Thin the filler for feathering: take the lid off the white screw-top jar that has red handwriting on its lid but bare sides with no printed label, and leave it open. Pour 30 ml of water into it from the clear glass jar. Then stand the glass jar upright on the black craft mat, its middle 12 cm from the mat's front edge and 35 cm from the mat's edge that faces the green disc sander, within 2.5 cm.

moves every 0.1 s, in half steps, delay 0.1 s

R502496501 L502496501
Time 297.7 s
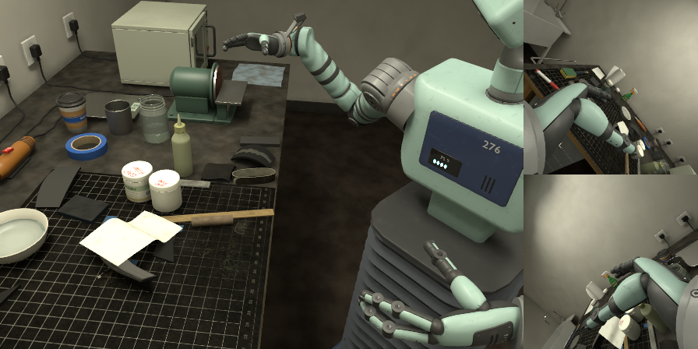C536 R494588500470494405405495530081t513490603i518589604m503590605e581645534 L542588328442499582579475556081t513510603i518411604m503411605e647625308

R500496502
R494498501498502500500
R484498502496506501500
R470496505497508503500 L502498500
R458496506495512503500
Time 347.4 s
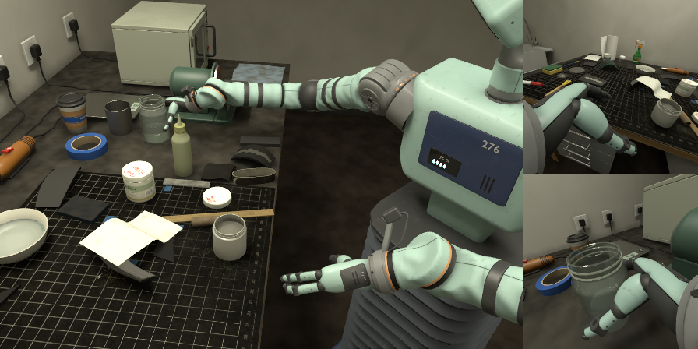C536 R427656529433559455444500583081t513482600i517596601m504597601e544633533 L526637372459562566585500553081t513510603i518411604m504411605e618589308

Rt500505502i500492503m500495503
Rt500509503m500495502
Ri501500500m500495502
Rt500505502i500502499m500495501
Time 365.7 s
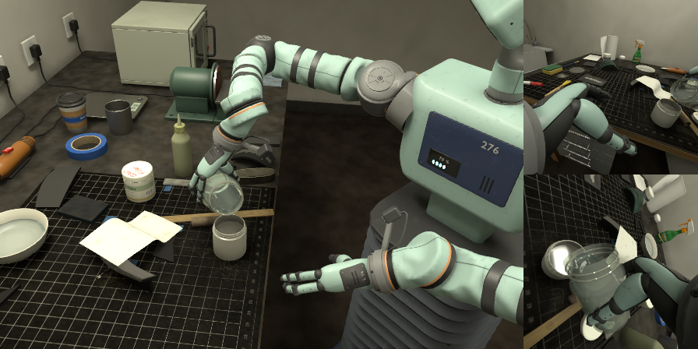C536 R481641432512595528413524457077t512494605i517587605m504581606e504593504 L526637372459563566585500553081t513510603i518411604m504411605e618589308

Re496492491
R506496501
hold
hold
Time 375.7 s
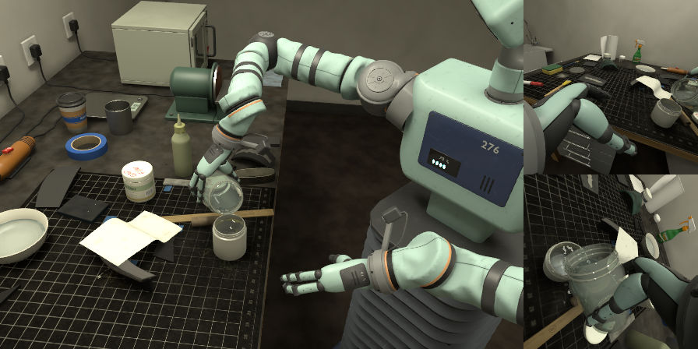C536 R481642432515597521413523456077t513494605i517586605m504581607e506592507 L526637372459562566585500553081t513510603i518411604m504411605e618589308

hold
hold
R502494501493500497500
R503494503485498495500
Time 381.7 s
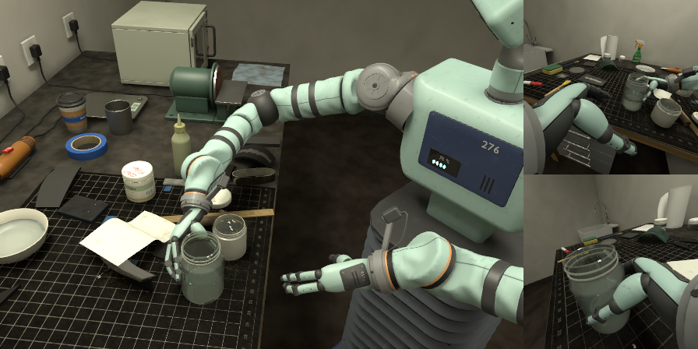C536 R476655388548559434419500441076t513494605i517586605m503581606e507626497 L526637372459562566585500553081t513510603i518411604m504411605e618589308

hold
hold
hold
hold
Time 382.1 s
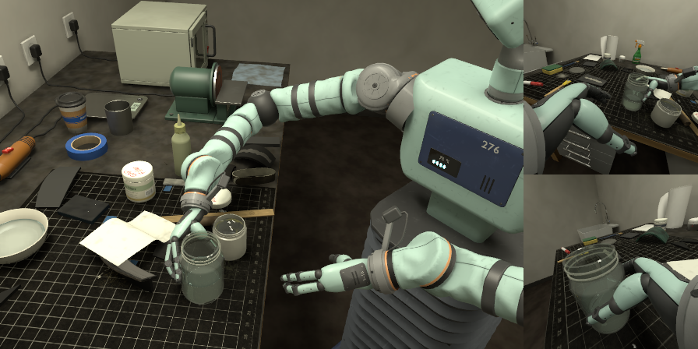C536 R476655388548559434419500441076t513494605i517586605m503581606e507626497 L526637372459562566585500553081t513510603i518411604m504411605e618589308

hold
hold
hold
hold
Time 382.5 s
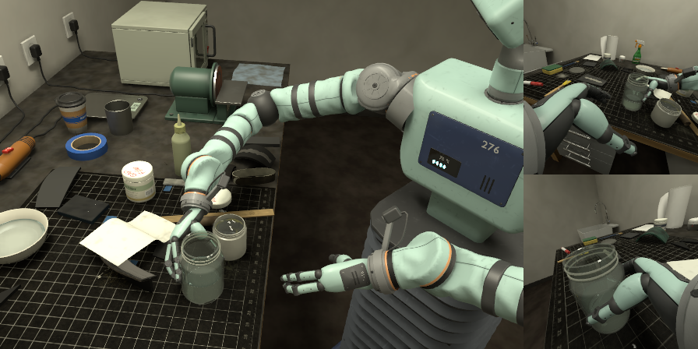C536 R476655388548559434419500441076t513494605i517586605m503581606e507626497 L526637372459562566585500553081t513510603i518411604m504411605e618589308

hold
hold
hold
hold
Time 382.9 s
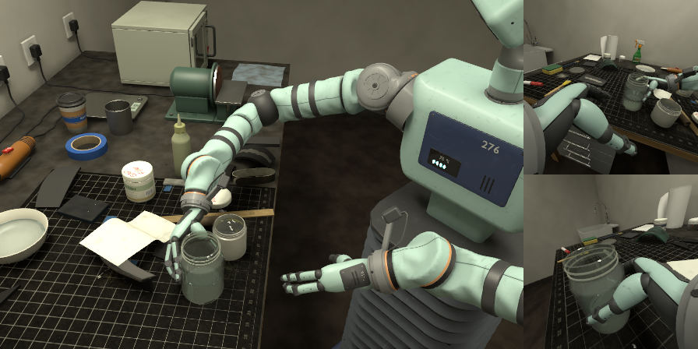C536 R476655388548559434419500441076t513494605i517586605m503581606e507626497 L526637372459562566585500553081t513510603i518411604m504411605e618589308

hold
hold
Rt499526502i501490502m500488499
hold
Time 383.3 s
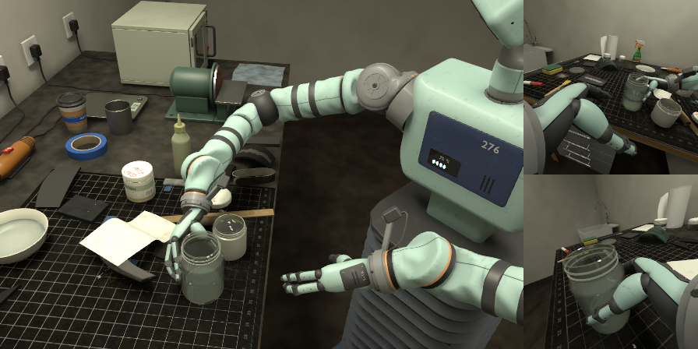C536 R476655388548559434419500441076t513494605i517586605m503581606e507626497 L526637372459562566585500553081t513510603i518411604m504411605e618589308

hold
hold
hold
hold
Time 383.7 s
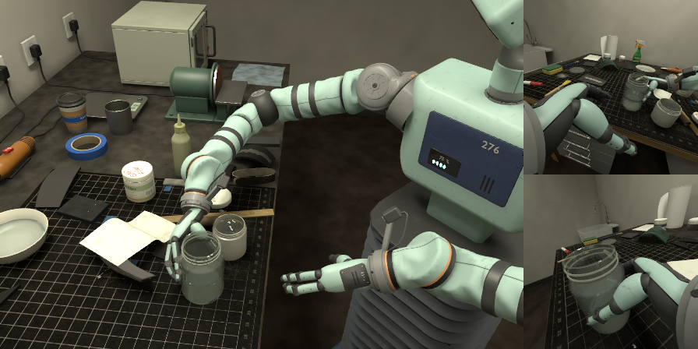C536 R476655388548559434419500441077t512494605i518587605m504581606e507626497 L526637372459562566585500553081t513510603i518411604m504411605e618589308

hold
hold
Rt501526502
hold
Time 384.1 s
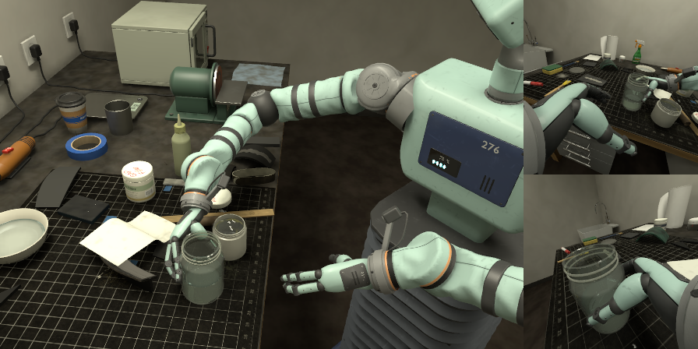C536 R476655388548558434419500441077t512494605i518587605m504581606e507626497 L526637372459562566585500553081t513510603i518411604m504411605e618589308

hold
hold
hold
hold
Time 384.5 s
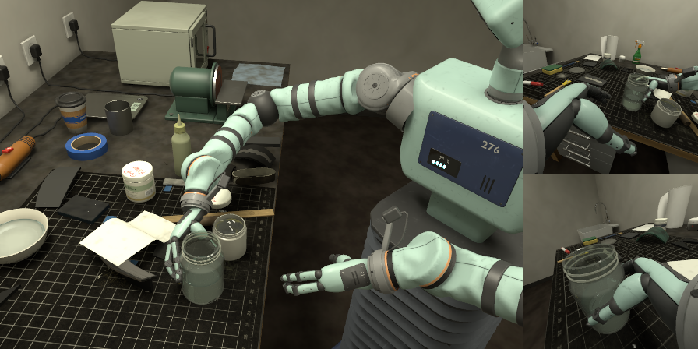C536 R476655388548559434419500441077t512494604i518586605m504580606e507626497 L526637372459562566585500553081t513510603i518411604m504411605e618589308

Rt502526502
hold
hold
hold
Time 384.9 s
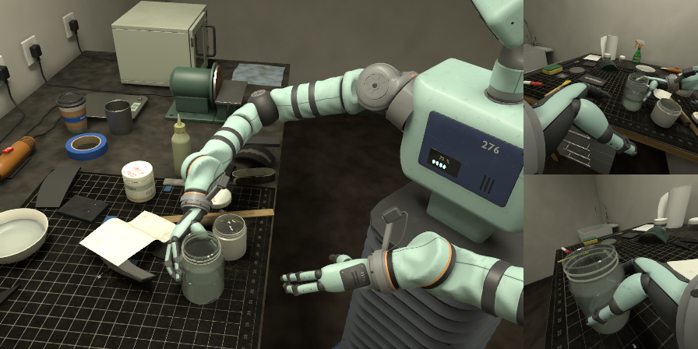C536 R476655388548559434419500441077t512494604i518586605m504580606e507626497 L526637372459562566585500553081t513510603i518411604m504411605e618589308

hold
hold
hold
hold
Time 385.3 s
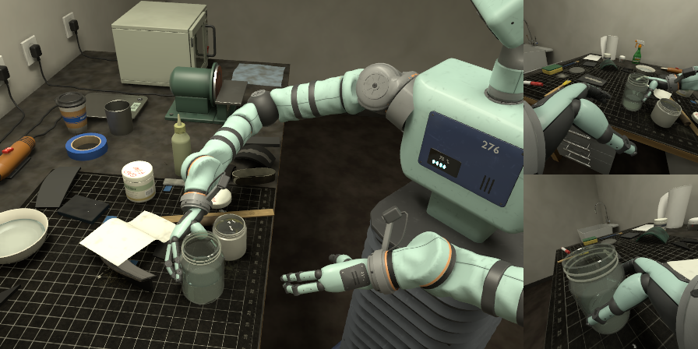C536 R476655388548559434419500441077t513494604i518586605m504580606e507626497 L526637372459562566585500553081t513510603i518411604m504411605e618589308

hold
hold
hold
hold
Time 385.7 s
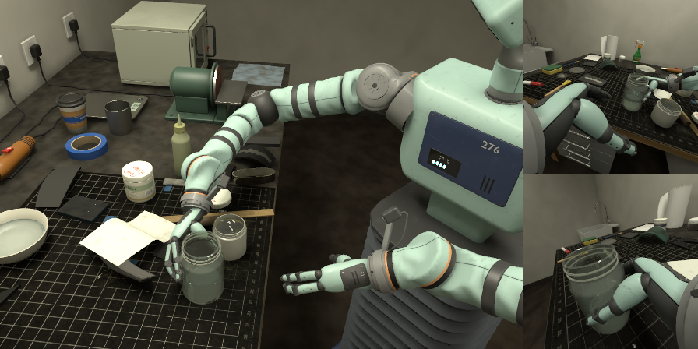C536 R476655388548559434419500441077t513494604i518586605m504580606e507626497 L526637372459562566585500553081t513510603i518411604m504411605e618589308

Rt502527502i500490502
hold
hold
hold
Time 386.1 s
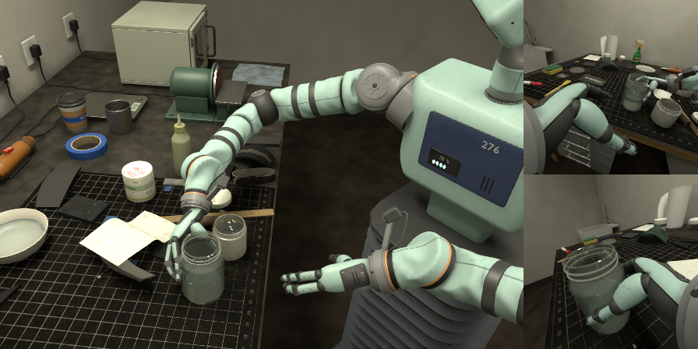C536 R476655388548559434419500441077t513494604i517586605m504580606e507626497 L526637372459562566585500553081t513510603i518411604m504411605e618589308

hold
hold
hold
hold
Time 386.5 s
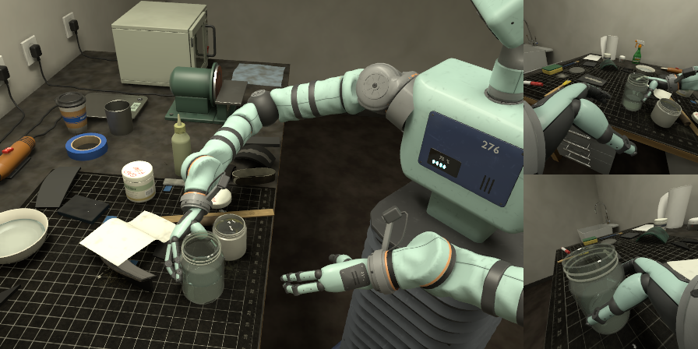C536 R476655388548559434419500441077t513494604i517586605m504580606e507626497 L526637372459562566585500553081t513510603i518411604m504411605e618589308

hold
hold
hold
hold
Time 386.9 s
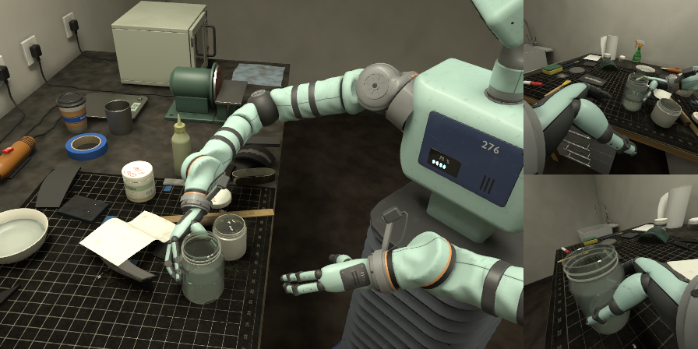C536 R476655388548559434419500441077t513494604i517586605m504580606e507626497 L526637372459562566585500553081t513510603i518411604m504411605e618589308

hold
hold
hold
hold
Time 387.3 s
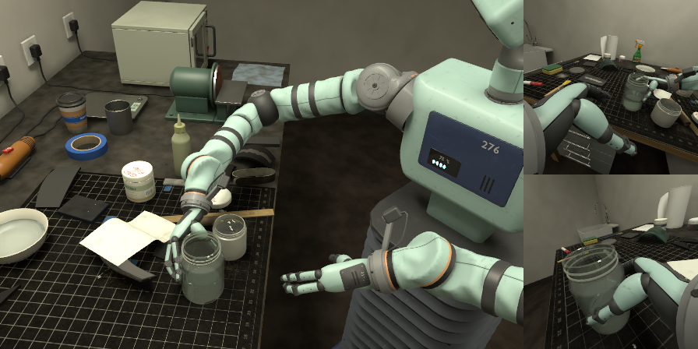C536 R476655388548559434419500441077t513494604i517586605m504580606e507626497 L526637372459562566585500553081t513510603i518411604m504411605e618589308

hold
hold
hold
hold
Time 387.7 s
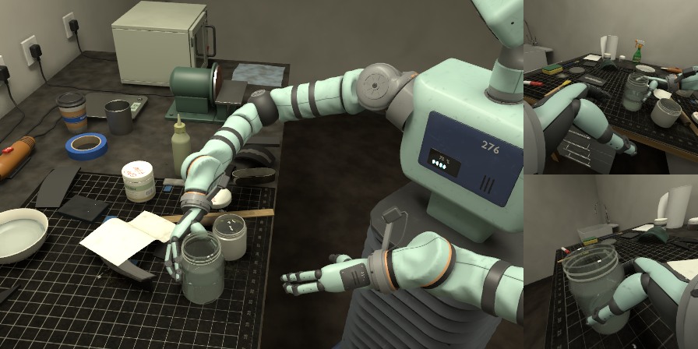C536 R476655388548559434419500441077t513494604i517586605m504580606e507626497 L526637372459562566585500553081t513510603i518411604m504411605e618589308

hold
Rt502525502i500491502m500490499
R504498499t501512502i500496501m500495500
Rt499500500i500501500m500501500
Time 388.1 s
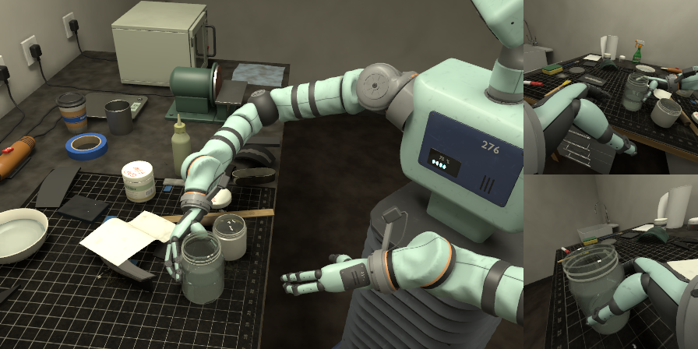C536 R476655388548559434419500441077t513494604i517586605m504580606e507626497 L526637372459562566585500553081t513510603i518411604m504411605e618589308

Rt500499500
Rt500499500i500502499m500502500
Rt501499500i500503499m500502500
Rt501499500i500504498m500503500
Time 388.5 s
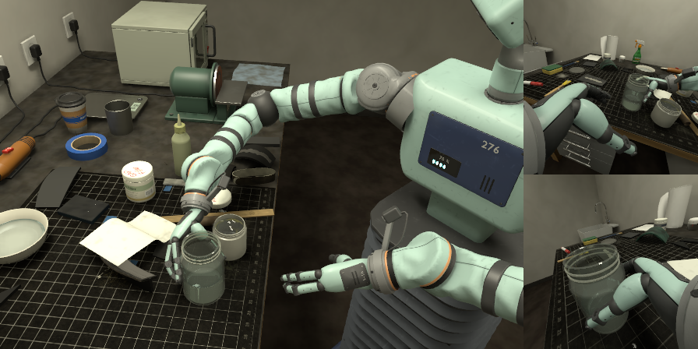C536 R476655388548559434419500441081t512490603i517587605m504582606e507626497 L526637372459562566585500553081t513510603i518411604m504411605e618589308

Rt501494497i501510494m500510497
R504496499t501493496i501509495m500510497
Rt501496497i500505497
Rt500499499i500499500m500504499
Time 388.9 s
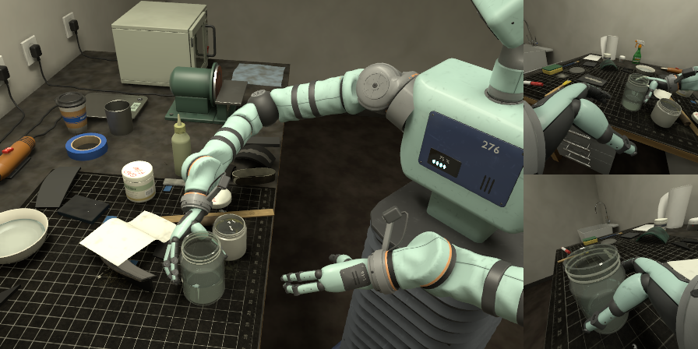C536 R476655388547559434419500441081t513486601i518594601m504590604e507626496 L526637372459562566585500553081t513510603i518411604m504411605e618589308

Rt500501501i500497502
hold
R497492507
R490488517
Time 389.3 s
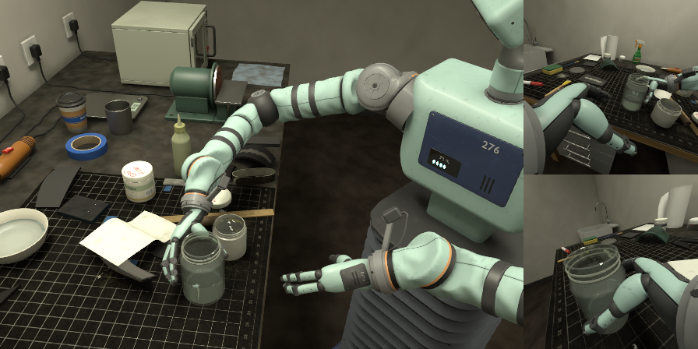C536 R476655388548559434419500441081t513485601i518594602m504594603e507626496 L526637372459562566585500553081t513510603i518411604m504411605e618589308

R482480529
R478470538
R483452539502504500500
R492430535504514499500
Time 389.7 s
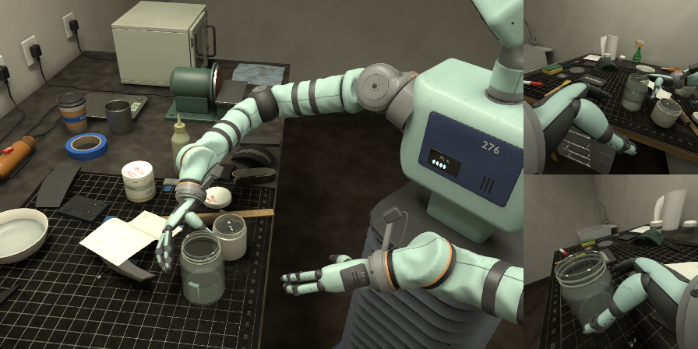C536 R472651393547559434419500441081t513485601i518593602m504594603e507623500 L526637372459562566585500553081t513510603i518411604m504411605e618589308

R503428528507522496500
R511440522509528496500
R517454519512532497500
R518460516512534497500
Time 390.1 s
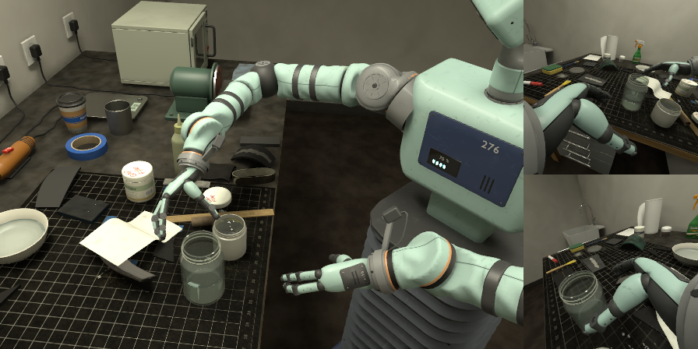C536 R471638400538562431411504455081t513485601i518593602m504594603e507608508 L526637372459562566585500553081t513510603i518411604m504411605e618589308

R518464514509534496500
R518466514509534496500
R520470514512536497500
R522474513512534497500
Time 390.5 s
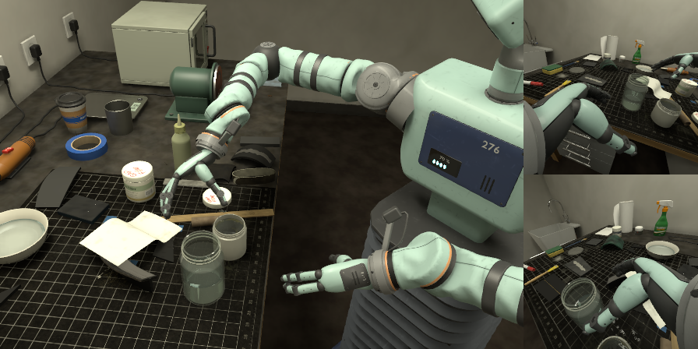C536 R474631404521567428402509480081t513485601i518593602m504594603e509599511 L526637372459562566585500553081t513510603i518411604m504411605e618589308

R521476511510534498500
R521480511511534495500
R521482511511534495500
R523484511512534497500
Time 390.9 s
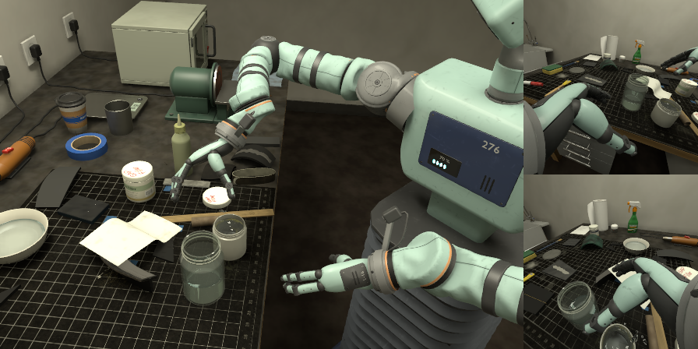C536 R477626407504572431401512508081t513485601i518593602m504594603e507595509 L526637372459562566585500553081t513510603i518411604m504411605e618589308

R523488509512534497500
R523490509512534497500
R523492509511534495500
R522496507511532495500e482466451
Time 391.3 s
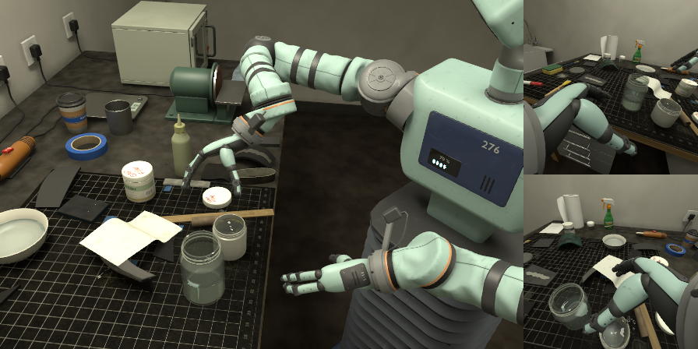C536 R481624409487577438407513535081t513485601i518593602m504594603e503593502 L526637372459562566585500553081t513510603i518411604m504411605e618589308

R522500507513532495500e486440448
R521500509514534497500e489440447 Le500502500
R520504508512534497500e491452445
R520510506511534495500e492464440
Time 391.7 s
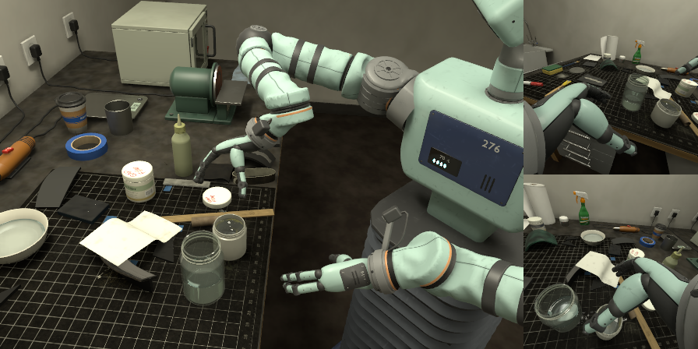C536 R485624411475583450419511558081t513485601i518593602m504594603e500583491 L526637372459562566585500553081t513510603i518411604m504411605e618589309

R518512506511534495500e492474442
R516518506512534497500e494482440
R516522506512532497500e496484441
R515526505510528498500e498490447
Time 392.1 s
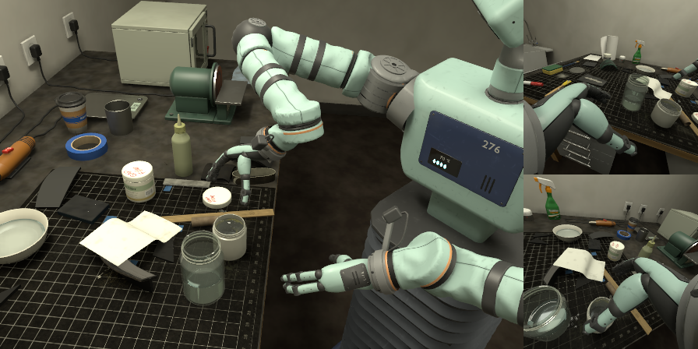C536 R488628413466587464438508578081t513485601i518593602m504594603e499576479 L526637372459562566585500553081t513510603i518411604m504411605e618589308

R511526502508526498500e498494455
R509528502507524496500e500500455
R508528500507520496500e499502461
R506530501506516499500e499508463
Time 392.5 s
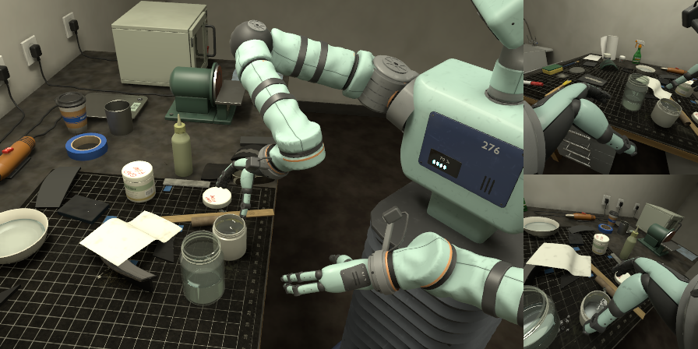C536 R490635414462590478456503590081t513485601i518593602m504594603e499574469 L526637371459562566585500553081t513510603i518411604m504411605e618589308

R504528501504514499500e499508471
R502520501503512497500e501506477
R503512503
R504504501500502500500
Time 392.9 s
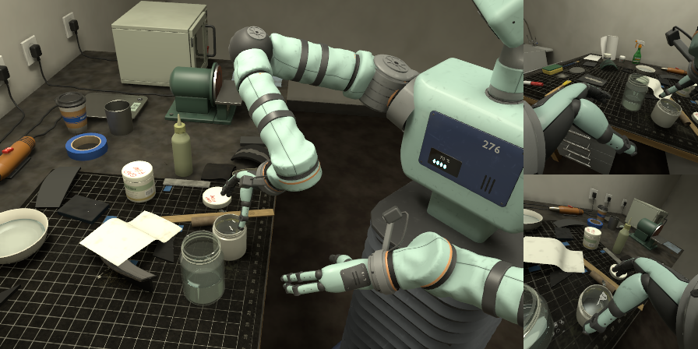C536 R491641414461591486466500594081t513485601i518593602m504594603e499575462 L526637372459562566585500553081t513510603i518411604m504411605e618589308

hold
hold
hold
hold
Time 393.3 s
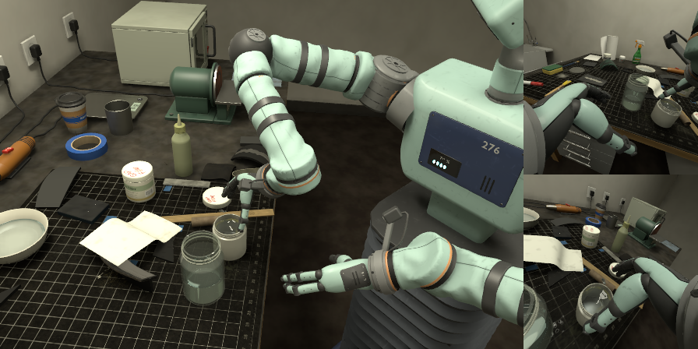C536 R491642414461591487467500595081t513485601i518593602m504594603e498576462 L526637372459562566585500553081t513510603i518411604m504411605e618589308

hold
R499498502
hold
hold
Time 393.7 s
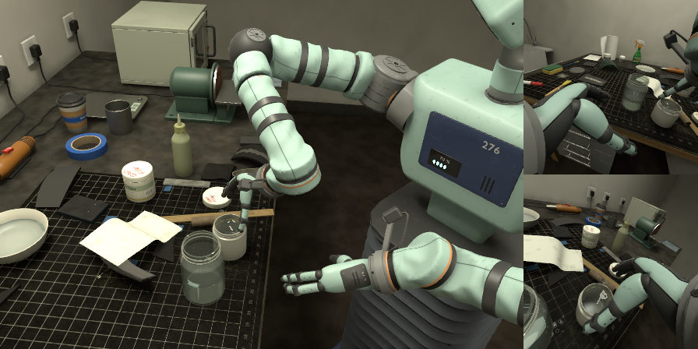C536 R491642414461591487467500594081t513485601i518593602m504594603e498576462 L526637371459562566585500553081t513510603i518411604m504411605e618589308

hold
hold
hold
hold
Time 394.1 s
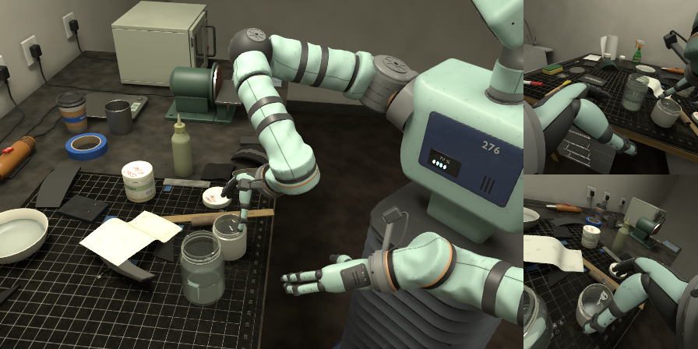C536 R491642415461591487467500594081t513485601i518593602m504594603e498576462 L526637372459562566585500553081t513510603i518411604m504411605e618589308

hold
hold
hold
hold
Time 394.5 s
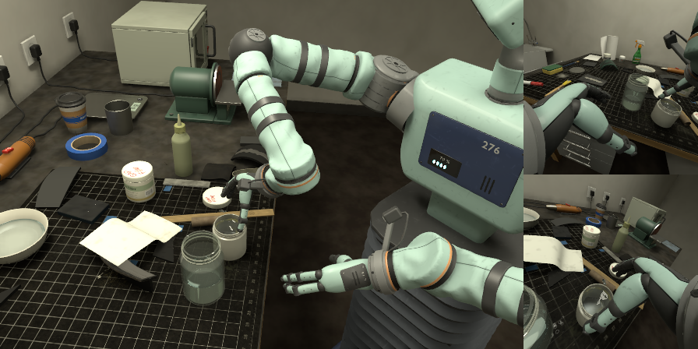C536 R491642415461591487467500594081t513485601i518593602m504594603e498576462 L526637372459562566585500553081t513510603i518411604m504411605e618589308

hold
hold
hold
hold
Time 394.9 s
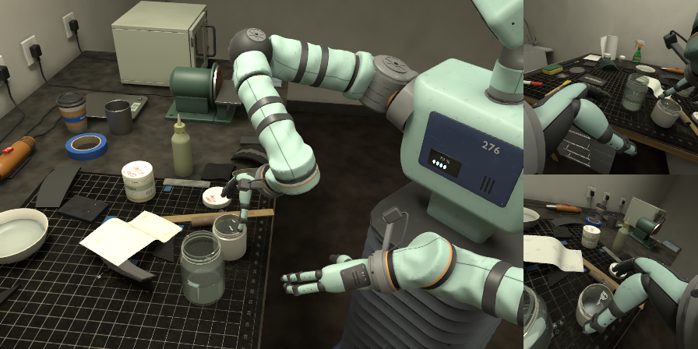C536 R491642415461591487467500594081t513485601i518593602m504594603e498576462 L526637372459562566585500553081t513510603i518411604m504411605e618589308

hold
hold
hold
hold
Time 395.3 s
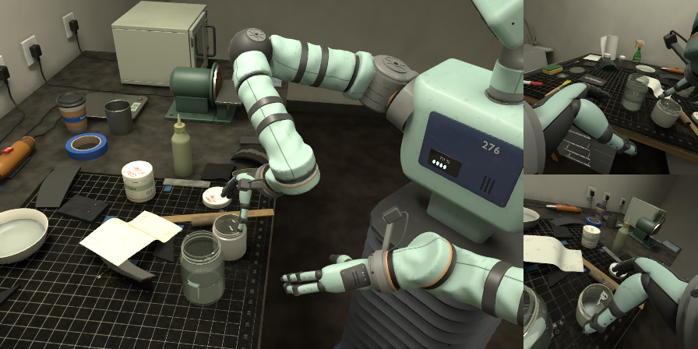C536 R491642415461591487467500594081t513485601i518593602m504594603e498576462 L526637372459562566585500553081t513510603i518411604m504411605e618589308

hold
R500510500e501506494
R496526501e499506488
R494534499e499510486
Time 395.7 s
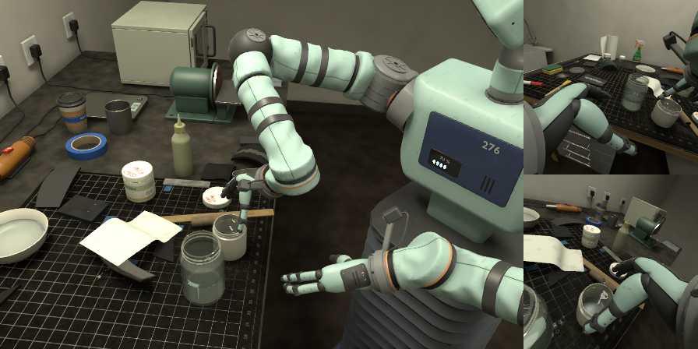C536 R490643415461591487467500594081t513485601i518593602m504594603e498576462 L526637372459562566585500553081t513510603i518411604m504411605e618589308

R494534499e499512486
R496532501e500510484
R500526502e501506485
R502520501e500508490
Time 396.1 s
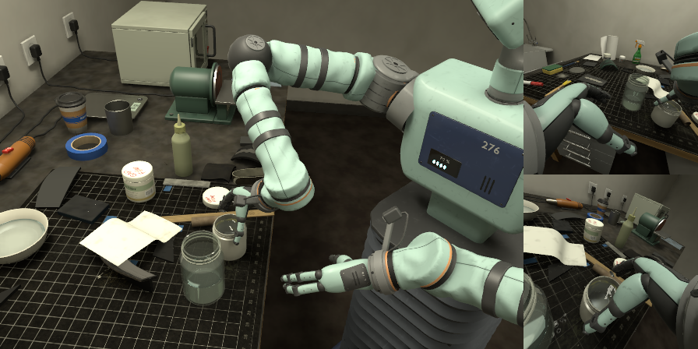C536 R489652414461591487467500595081t513485601i518593602m504594603e498578459 L526637371459562566585500553081t513510603i518411604m504411605e618589308

R502514501e499510494
hold
R502500501
hold
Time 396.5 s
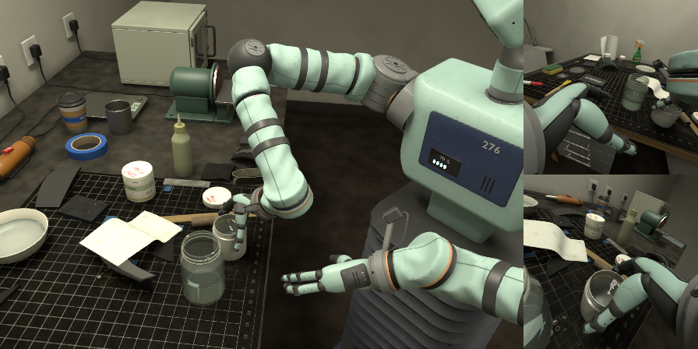C536 R489656414461591487467500594081t513485601i518593602m504594603e498579457 L526637372459562566585500553081t513510603i518411604m504411605e618589308

hold
hold
hold
hold
